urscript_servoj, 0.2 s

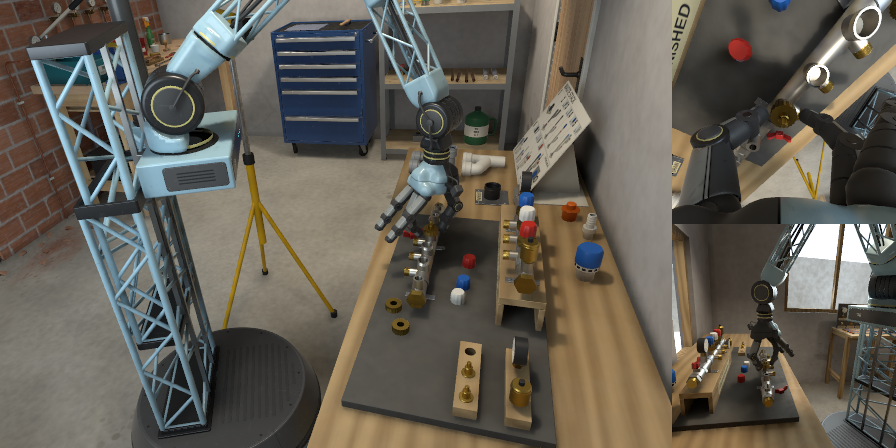R joints -6 45 -25 113 34 31 126, 628 -142 107, -4 -1 -100, -98 -20 4, 41, tips 0 -34 176, 30 124 158, 0 31 178, -30 124 158. Torso joints 585. Base. Camera 303 -1137 733, 8 86 -51, 99 -13 -7
servoj([-0.1129, 0.7912, -0.4358, 1.9809, 0.5872, 0.5383, 2.2005])
rq_move(186)
set_thumb([0.000, -0.034, 0.176])
set_index([0.030, 0.124, 0.158])
set_middle([0.000, 0.031, 0.178])
set_ring([-0.030, 0.124, 0.158])
set_torso([0.585])
set_base([0.000, 0.000, 0.0000])

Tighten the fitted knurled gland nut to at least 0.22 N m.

servoj([-0.1128, 0.7908, -0.4361, 1.9814, 0.5883, 0.5384, 2.2018])
rq_move(185)
set_index([0.030, 0.125, 0.157])
set_ring([-0.030, 0.125, 0.157])
set_base([0.000, 0.000, 0.0002])
